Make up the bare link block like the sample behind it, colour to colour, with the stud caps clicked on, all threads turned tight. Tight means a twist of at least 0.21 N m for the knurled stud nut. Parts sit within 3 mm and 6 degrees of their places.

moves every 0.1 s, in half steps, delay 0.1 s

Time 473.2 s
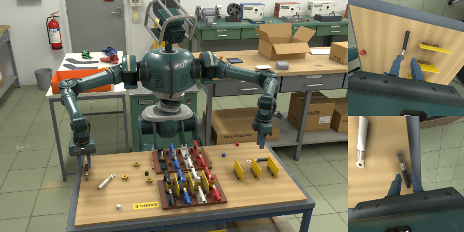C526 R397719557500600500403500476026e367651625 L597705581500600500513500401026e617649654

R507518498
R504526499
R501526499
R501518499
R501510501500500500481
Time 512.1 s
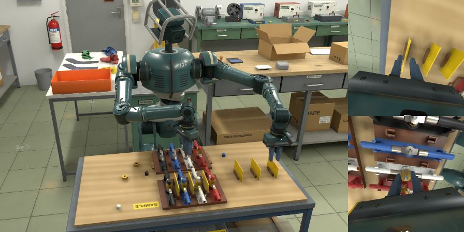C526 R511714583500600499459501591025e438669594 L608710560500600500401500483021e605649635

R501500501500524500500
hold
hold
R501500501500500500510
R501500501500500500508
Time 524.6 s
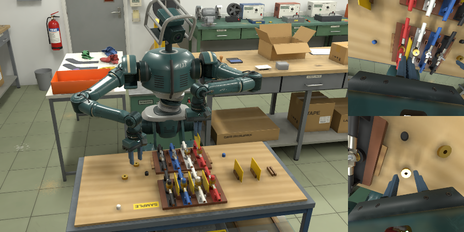C526 R452720571500600500435500424040e386661607 L522694584501600500401501483003e589640620

L492558503
L497532500
L500512500
hold
hold
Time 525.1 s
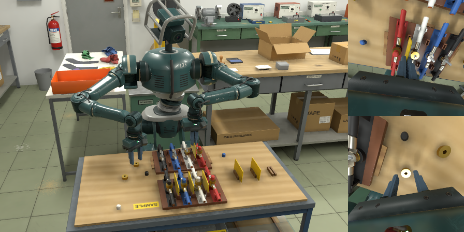C526 R452720571500600500435500424040e386661607 L520705584500600500401500483003e587646619

hold
R500514500 L501502499
R501524499501498499500 L500506497
R501522499 L500518497
R500510500500498500477 L500528500
R500504500 L501532501
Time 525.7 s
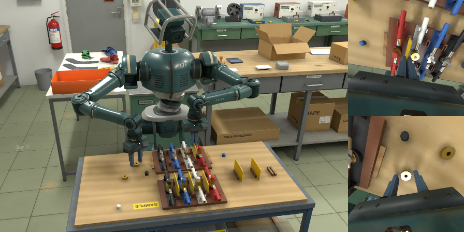C526 R452723571500600500435501424040e387663607 L520707584500600500401500483003e587647619

L501532499
L501520499
hold
hold
hold
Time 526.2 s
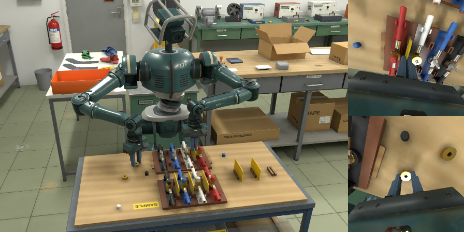C526 R452724571500600500436500423025e387663607 L520713584500600500401500483003e586651619

hold
L500500500500500500511
hold
hold
L500500500
R504490501500492500500 L500488500
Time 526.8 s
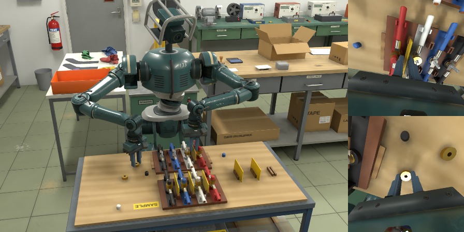C526 R452724571500600500436500423025e387663607 L520713584500600500401500483014e586651619

R511470503500476500500 L503466500e503478500
R523454505500450500500 L514448494e510468504
R535448507500418500500 L532438487e520466511
R545454508500398500500 L559450477500500500507e533476521
R548460511501394499500 L589480463e543490531
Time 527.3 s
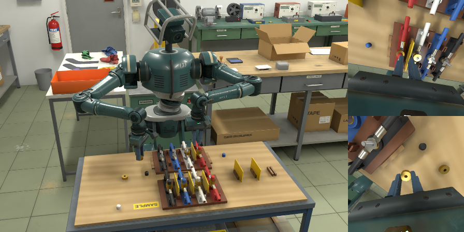C526 R458714572500600500478500402025e389659604 L525701582500600500401500483014e589645620

R548466511501394499500 L607502456e544500535
R547470509500392500500 L614510455e541504535
R547474509500392500500 L614510455e534502531
R547476509501392499500 L615510453
R547478509501392499500 L615512453499500499500
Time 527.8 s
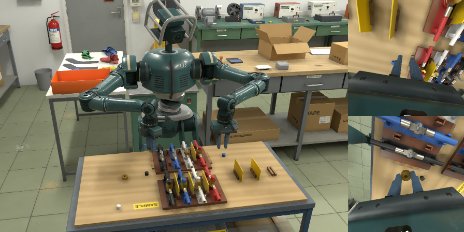C526 R472705575500600500578500437025e401654597 L558702569499600501401499483021e601644630

R547482509500392500500 L615516453
R547488509499392499500 L608520455
R547492509500392497500 L598528459
R547494509501392499500 L577530469
R547496509500392500500 L551526480
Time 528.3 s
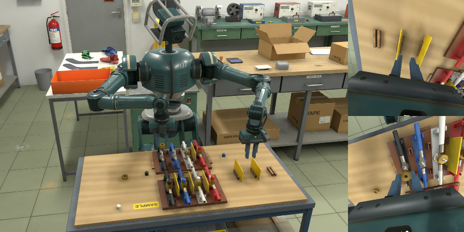C526 R484702578500600500597499524025e409653593 L584707559499600501401499483021e602647632

R547502509500392500500 L525516488
R547508509499392499500 L508506494
R540514508499408499500
R527522507500436500500
R516520504500464500500
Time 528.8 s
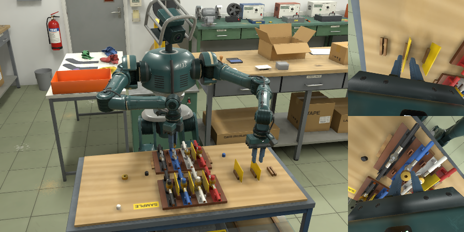C526 R496704580500600500540500592025e421652590 L589710557500600500401500484021e601649631

R504510501
R500502500
R500500500500500500500
R500500500
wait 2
R500502500
R500510500
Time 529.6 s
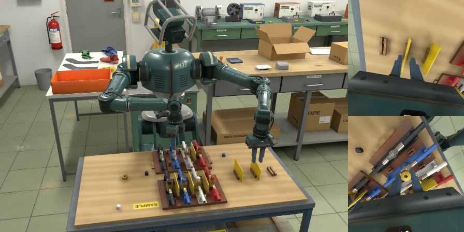C526 R497706580500600500530500595025e422653590 L589710557500600500401500484021e601649631

R500522500
R500530500
R500530500
R500522500500526500500
R500510500500574500500
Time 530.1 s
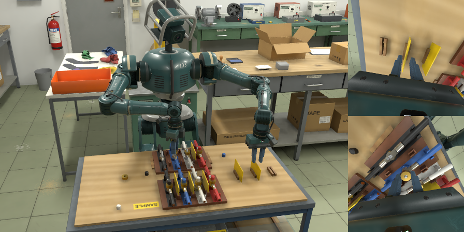C526 R497712580500600500532500595025e422656591 L589710557500600500401500484021e601649631

R500502500500608500500
R500502500500620500500
R500502500500620500500
R500502500500620500500
R500502500500620500500
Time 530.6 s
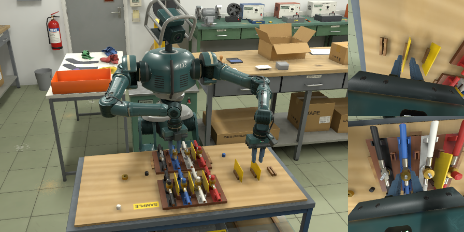C526 R497713580500600500597500523025e422659591 L589710557500600500401500484021e601649631

R500502500500620500500
R499502501500618500500
R499502501501620501500
R499502501501620501500
R499502501500620500500
